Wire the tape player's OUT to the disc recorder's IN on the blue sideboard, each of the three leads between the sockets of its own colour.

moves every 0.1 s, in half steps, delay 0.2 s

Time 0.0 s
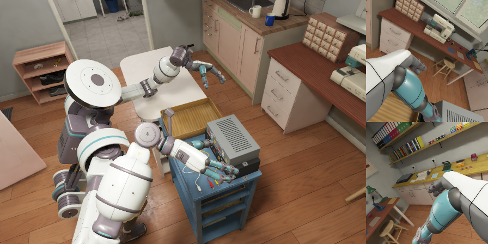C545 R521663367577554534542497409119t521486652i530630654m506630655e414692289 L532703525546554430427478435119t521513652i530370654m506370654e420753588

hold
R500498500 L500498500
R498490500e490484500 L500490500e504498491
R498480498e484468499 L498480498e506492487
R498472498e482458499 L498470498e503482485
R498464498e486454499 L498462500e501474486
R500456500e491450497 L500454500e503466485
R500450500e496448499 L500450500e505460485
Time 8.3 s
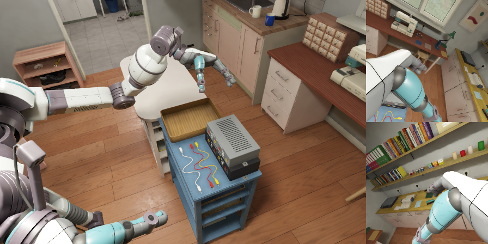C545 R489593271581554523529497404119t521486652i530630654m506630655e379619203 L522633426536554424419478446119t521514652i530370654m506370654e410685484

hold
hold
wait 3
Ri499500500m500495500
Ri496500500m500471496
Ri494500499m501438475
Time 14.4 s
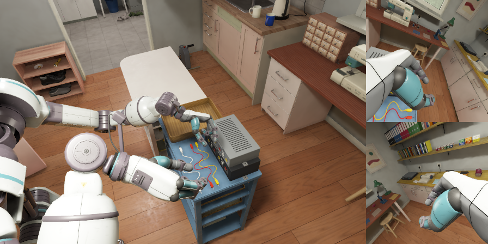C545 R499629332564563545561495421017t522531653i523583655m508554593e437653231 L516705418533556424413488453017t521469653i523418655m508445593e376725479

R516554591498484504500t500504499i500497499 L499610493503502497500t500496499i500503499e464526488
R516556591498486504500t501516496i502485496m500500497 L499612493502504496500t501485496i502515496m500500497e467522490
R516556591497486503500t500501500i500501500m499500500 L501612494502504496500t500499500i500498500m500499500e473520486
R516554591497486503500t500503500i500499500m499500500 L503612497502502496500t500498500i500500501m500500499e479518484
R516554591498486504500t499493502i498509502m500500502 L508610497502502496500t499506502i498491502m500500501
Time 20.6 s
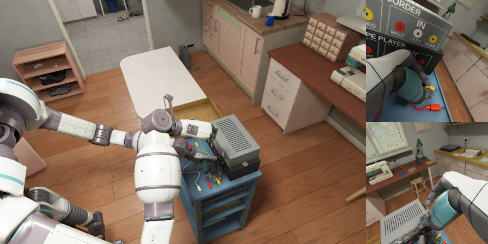C545 R512679414528574561591500458012t521535653i523581655m509554593e464683286 L525775413533557425410497458000t523456653i524428655m508446582e371736466

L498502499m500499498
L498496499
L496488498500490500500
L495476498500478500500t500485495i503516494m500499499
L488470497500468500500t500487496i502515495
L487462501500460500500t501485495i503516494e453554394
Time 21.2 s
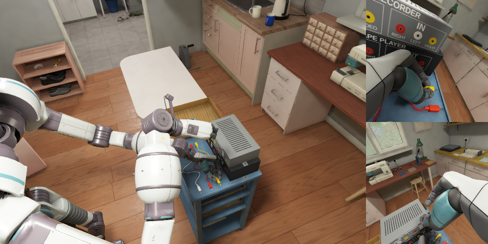C545 R512679414528575561591500458012t521535653i523581655m509554593e464683286 L525773413538557427413496451000t522456653i524428655m509444579e368740461

L486464507502458501500t502483495i503518494e459544401
L486466511502458501500t503482494i503519493e470530421
L486470516500458500500e477520439
L486472518500458500500e483514451
L485474519502458501500e489510462
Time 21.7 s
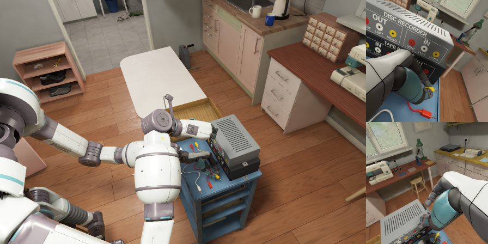C545 R512679414528574561591500458012t521535653i523581655m509554593e463683286 L522763416561557445435496424000t521456653i524429655m509444578e359749440

L485478524502458501500e496506474
L486484527500458500500e502502486
L488488527500458500500e509498495
L487494529502458501500e516494503
L489498530502458501500t504482494i503517494e524490511
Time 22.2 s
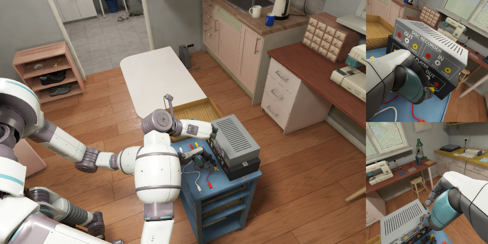C545 R512679414528574561591500458012t521535653i523581655m509554593e463683286 L520758423575557468464496407000t521456653i524429655m509444578e357751435

L493504530500458500500e533486515
L496510529500458500500e539484511
L499520528502458501500e539488487
L503524523502458501500e540490459
L506526511499458502500e549486450
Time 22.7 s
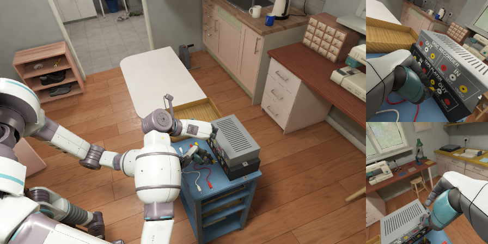C545 R512679414528575561591500458012t521535653i523581655m509554593e464683286 L518759433582557501504496400000t522455653i524429655m509444578e365747437

L509520504499460502500e562474469
L507516499501464503500e565468487
L507510499502468501500e560468494
L503508499499478502500e544476495
L503504499499488502500e526484501
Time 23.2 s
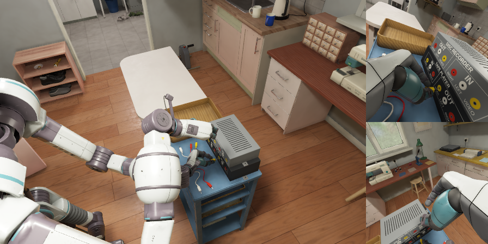C545 R512679414528574561591500458012t521535653i523581655m509554593e464683286 L519764436578557526533496406000t522455653i524429655m509444578e377743430

Lt503485495i502516494
Lt503491498i501510497
Lt503492498i501509497
Lt502492498
hold
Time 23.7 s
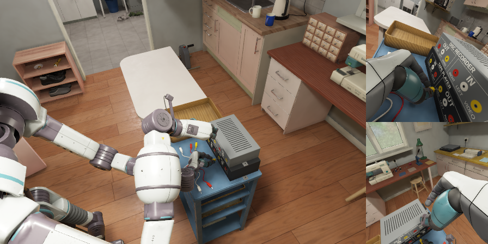C545 R512679414528575561591500458012t521535653i523581655m509554593e463683286 L519765436576557532541496409000t524456653i524428655m509444578e383740430

hold
L501498503499504502500t501491497i502510497
L501496507498512504500t501490497
L502496510498514505500
L506498507
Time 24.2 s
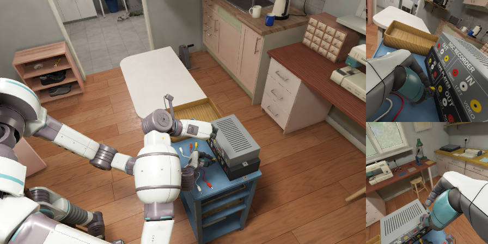C545 R512679414528574561591500458012t521535653i523581655m509554593e463683286 L519764436576558530539496408000t524456653i524428655m509444578e383740430

L509498504
L510500502
L508500501
hold
hold
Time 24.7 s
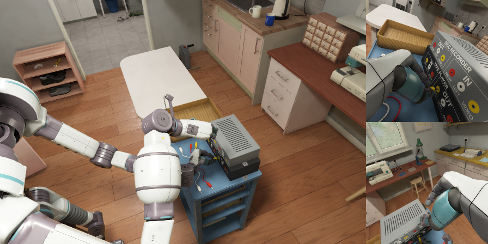C545 R512679414528574561591500458012t521535653i523581655m509554593e463683286 L521764438576560525534496406000t524455653i525428655m509444578e382740433

hold
hold
L504502500501500498500i501512496
L510502502501498498500
L512502503501496498500t501489497i502513496
